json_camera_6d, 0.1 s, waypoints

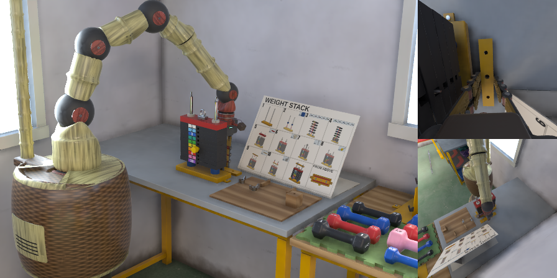R 54 97 2385, -5 97 25, 66 -16 74, 32. Base. Camera 1562, 1 -95 -30
{"arm": {"position": [0.054, 0.097, 2.385], "rotation": [-0.751, -0.206, 0.627, 0.658, -0.158, 0.737], "gripper": 0.032}, "base": [0.000, 0.000, 0.000]}

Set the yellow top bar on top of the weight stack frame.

{"arm": {"position": [0.055, 0.070, 2.378], "rotation": [-0.750, -0.206, 0.628, 0.659, -0.160, 0.735], "gripper": 0.001}, "base": [0.000, 0.000, 0.000]}
